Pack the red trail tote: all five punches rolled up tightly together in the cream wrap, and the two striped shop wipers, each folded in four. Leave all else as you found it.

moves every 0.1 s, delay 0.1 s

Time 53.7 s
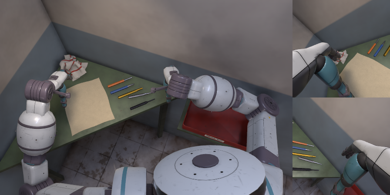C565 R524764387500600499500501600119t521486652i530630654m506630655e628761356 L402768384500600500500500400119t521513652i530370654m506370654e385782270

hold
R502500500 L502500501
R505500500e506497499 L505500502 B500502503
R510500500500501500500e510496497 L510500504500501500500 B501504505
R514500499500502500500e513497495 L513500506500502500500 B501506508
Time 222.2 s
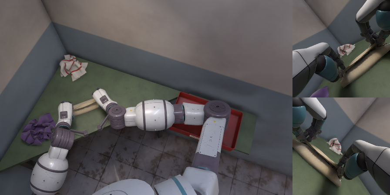C565 R437806391483590540448457574000t522552651i530569654m506567652e577763349 L397807374482590540517543411000t522448652i531431654m506434653e370811229

R503506495502500501500 L502506495502500501500
R503507493502500501500 L503507494502500501500
R502506494i499483493 L502505494502500501500
R502504496t503520492i499484494 L501504496i498517493
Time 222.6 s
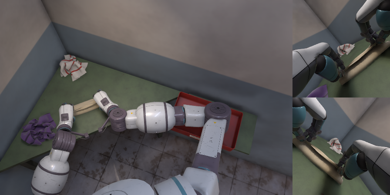C565 R437808389482589542448455573000t522552651i530569654m505566652e578765347 L398809372482589542517545412000t522448652i531431654m506434653e371812226

Rt502512495i499489496m501499499 L501502498499500499500t501487495i498511496m500501499
R501501500498500499500t500499500i499498499m501503501 L501501499498500499500t500500499i498503499m500497501
R500501500497500498500t500489501i500505500m500508502 L500500500497500499500t500510501i499495500m500491502
R500500500497500498500t500491501i500503500m500505502 L500500500497500499500t500507502i500498500m500494502
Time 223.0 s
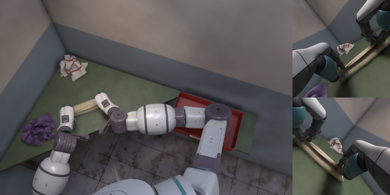C565 R438810388482589542448455573000t521551652i530569654m506568652e579766347 L398810371482589542517545412000t521449652i530430655m506433653e372813225

R500500500497500499500t500490502i500506501m500506502 L499500500497500499500t500509502i500494500m500494501
R501500499496500499500t500496501m500503501 L500501498496501498500t500504501i500497500m500498500
R502500496494500498500t500495500i500505500m500505500 L501501496494500497500t500505500i500495500m500495500
R503500493493500497500t500499500i500501500m500501500 L503500494493500497500t500501500i500499500m500499500
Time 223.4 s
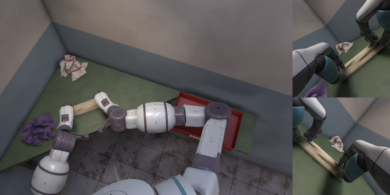C565 R438810388484591537447460575014t521541653i530575655m506575655e578765348 L398810371484591538518540410013t521459654i530425654m506425655e370812226

R503501492492500496500t500497500i500503500m500503500e499490506 L504500492492500497500t500503500i500497500m500497500
R503501492492500496500e498490507 L504501491492500497500m500498500
R503501492492500497500 L504501491491500496500
R504503491491500497500 L504502491491500496500
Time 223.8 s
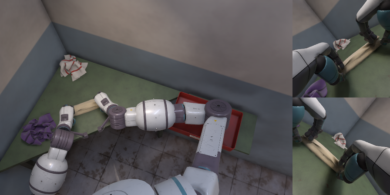C565 R440810384488595528446471579021t521537653i530578655m506578655e578761350 L400811367488595528519530407019t521462654i530422654m506422655e369811229

R505502490492500496500 L504502490492500497500
R505504489492500496500 L505505488492500497500e496496504
R505506487491500497500 L505506488491500497500
R505505487492500497500 L505505487492500497500
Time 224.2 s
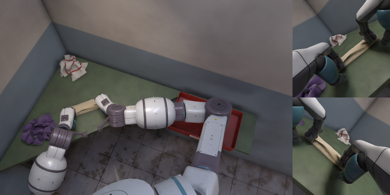C565 R442812380493598516444483581022t521537653i530579655m506579655e578760351 L402812362493598517521518404021t521463654i530421654m506421655e368810231

R507503484494500497500 L507503484493500497500
R507499483495500498500t500499500i500501500m500501500 L507499483495500498500t500502500i500498500m500498500
R505494488496500498500 L505494489496500499500
R502489495497500498500t500498500i500502500m500502500e499491505 L502489495497500499500i500499500
